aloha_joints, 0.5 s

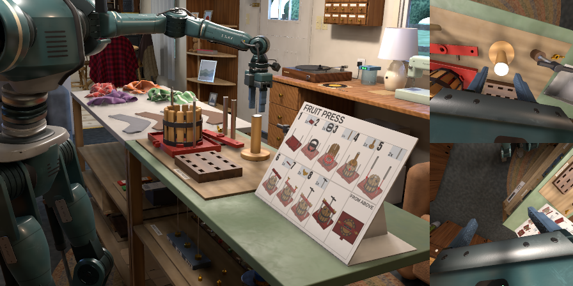R joints -23 135 52 99 -46 99 -138, 382 -250 520, 0 0 -100, 0 100 0, 110. L joints 93 49 -111 54 -77 77 42, 557 458 191, -1 0 -100, 64 -77 0, 56. Torso joints 485. Base. Camera 797 -1127 519, -23 93 -28, 97 24 1
[1.631, 0.864, -1.940, 0.941, -1.339, 1.344, 0.735, 0.51, -0.407, 2.362, 0.903, 1.727, -0.804, 1.727, -2.409, 1.00, 0.485, 0.000, 0.000, 0.000]

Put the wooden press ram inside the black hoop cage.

[1.605, 0.856, -1.939, 0.928, -1.341, 1.317, 0.730, 0.51, -0.408, 2.363, 0.903, 1.726, -0.803, 1.728, -2.409, 1.00, 0.485, 0.000, 0.000, 0.000]
